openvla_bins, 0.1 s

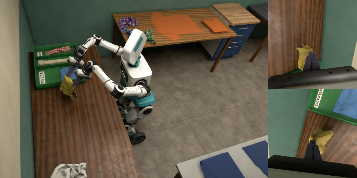R -558 -115 1797, -54 79 30, 62 12 78, 2. L -492 -30 1730, -66 62 42, -61 -13 -78, 2. Base. Camera 1606, 12 -66 -74

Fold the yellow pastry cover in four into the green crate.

129 130 130 132 132 125 0 128 129 130 136 133 127 10 128 128 128
